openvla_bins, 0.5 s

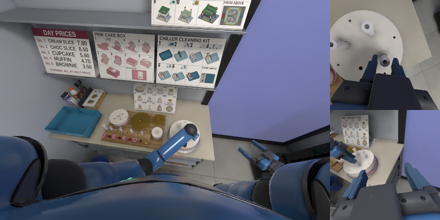R 483 213 644, -36 -45 82, 92 -33 23, 94. L 198 191 828, 24 34 91, 72 56 -40, 36. Base. Camera 940, 0 -58 -82

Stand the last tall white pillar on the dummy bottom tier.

128 128 128 128 128 128 255 69 98 102 128 118 113 100 128 128 128
